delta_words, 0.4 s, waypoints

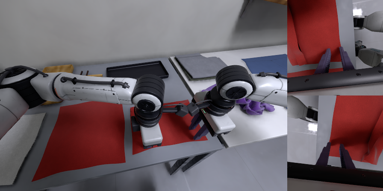R 199 434 199, 0 100 1, -18 -1 98, 30. L 12 435 167, 0 100 1, 18 1 -98, 30. Base. Head 0 48. Camera 468, 0 74 67, 100 0 0

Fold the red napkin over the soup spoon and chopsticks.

R down 20 near 4 tipaway 0 L right 1 down 20 near 4 tipaway 0 B500500500
